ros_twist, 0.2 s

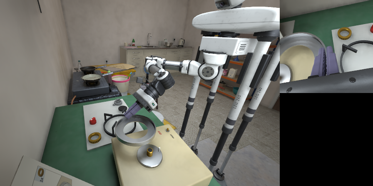R 768 34 153, 81 -1 -59, 0 -100 1, 4. Base. Camera 937 440 471, -43 -79 -44, -88 47 3

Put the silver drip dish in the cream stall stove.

twist: {linear: {x: -0.031, y: 0.216, z: -0.032}, angular: {x: 0.02, y: 0.02, z: 0.13}}
gripper: {position: 0.000}
cmd_vel: {linear: {x: 0.000, y: 0.000}, angular: {z: 0.00}}
